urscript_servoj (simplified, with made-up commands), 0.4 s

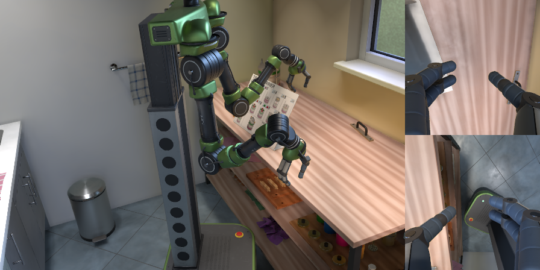R joints 31 -3 135 37 -108 135, 395 -338 955, -1 0 -100, -83 -56 1, 48, tips 0 -33 146, 12 32 146, -12 32 147. L joints 29 10 127 7 -87 166, 501 442 1011, 15 14 -98, 96 23 18, 47, tips 0 33 145, 12 -32 146, -12 -32 147. Torso joints 614. Base. Camera 269 -1537 1762, -14 88 -45, 99 11 -9
right: servoj([0.5424, -0.0492, 2.3521, 0.6524, -1.8901, 2.3515])
right: rq_move(158)
right: set_thumb([0.000, -0.033, 0.146])
right: set_index([0.012, 0.032, 0.146])
right: set_middle([-0.012, 0.032, 0.147])
left: servoj([0.4994, 0.1718, 2.2199, 0.1247, -1.5164, 2.8967])
left: rq_move(160)
left: set_thumb([0.000, 0.033, 0.145])
left: set_index([0.012, -0.032, 0.146])
left: set_middle([-0.012, -0.032, 0.147])
set_torso([0.614])
set_base([0.000, 0.000, 0.0000])

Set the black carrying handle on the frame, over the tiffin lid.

right: servoj([0.5417, -0.0503, 2.3542, 0.6519, -1.8902, 2.3521])
right: rq_move(157)
right: set_thumb([0.000, -0.034, 0.146])
right: set_index([0.012, 0.032, 0.147])
left: servoj([0.5011, 0.1714, 2.2201, 0.1265, -1.5165, 2.8959])
left: rq_move(158)
left: set_middle([-0.012, -0.031, 0.147])
set_base([0.048, -0.102, -0.0030])
